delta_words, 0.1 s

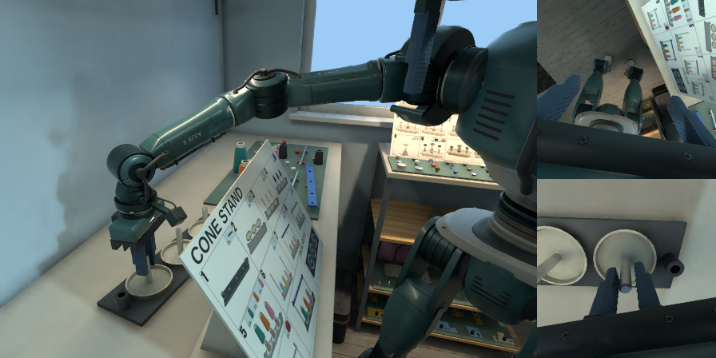R -227 411 475, -2 100 0, -15 0 -99, 21. L 187 38 281, 0 100 0, -58 0 82, 110. Base. Camera 1295, 1 42 91, 100 -3 0

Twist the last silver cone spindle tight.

R right 0 tipaway 0 close 21 L right 0
